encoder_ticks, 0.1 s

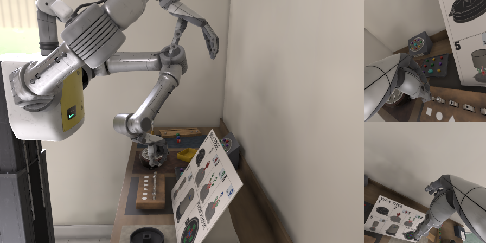R joints 105 64 -53 97 -94 101 -125, 557 -155 1358, 0 0 -100, 100 0 0, 104, tips 9 -10 133, 25 112 135, 7 113 135, -11 113 131. L joints 99 17 -107 115 -111 98 -14, 435 48 898, 11 7 -99, -71 -69 -13, 0, tips 18 -40 122, 19 -62 124, 7 -47 76, -11 -43 68. Torso joints 741. Base. Camera 585 -1156 1468, -5 95 -31, 100 6 2
3246,2780,1443,3149,981,3199,629,104,9,-10,133,25,112,135,7,113,135,-11,113,131,3169,2241,834,3360,782,3167,1886,0,18,-40,122,19,-62,124,7,-47,76,-11,-43,68,741,0,0,2048

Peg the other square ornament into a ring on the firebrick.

3246,2780,1443,3149,980,3199,630,104,9,-10,133,25,112,135,7,113,135,-11,113,131,3191,2201,840,3358,739,3145,1830,0,18,-42,121,19,-59,123,7,-47,77,-11,-43,68,741,0,0,2048
